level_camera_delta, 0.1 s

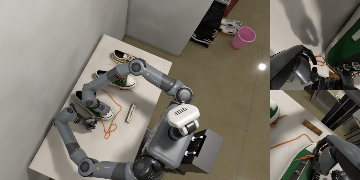R -63 1387 354, -12 99 7, 91 14 -39, 0, tips 17 39 107, 24 51 108, 6 44 65, -14 43 58. L -93 1376 276, 96 21 20, 6 -83 55, 0, tips 17 -36 107, 25 -57 109, 6 -44 75, -13 -40 67. Base. Camera 1452, 10 93 34, 99 -11 0

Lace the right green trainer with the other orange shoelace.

R500500500500500500503t500493500i501510500m500500509r500498507 L500500500t500498500i500505499m500501499r500500500 B500500500
